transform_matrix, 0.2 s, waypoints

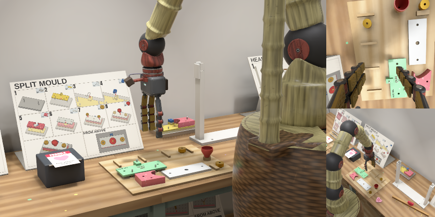R 530 137 124, 0 0 -100, -99 16 0, 72. Camera -741 958 604, 80 -54 -26, -56 -83 -1
matrix: -0.161 -0.987 0.003 0.530 -0.987 0.161 -0.003 0.137 0.003 -0.003 -1.000 0.124; gripper: 0.072

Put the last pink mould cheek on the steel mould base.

matrix: -0.173 -0.985 0.000 0.486 -0.985 0.173 0.004 0.173 -0.004 0.001 -1.000 0.121
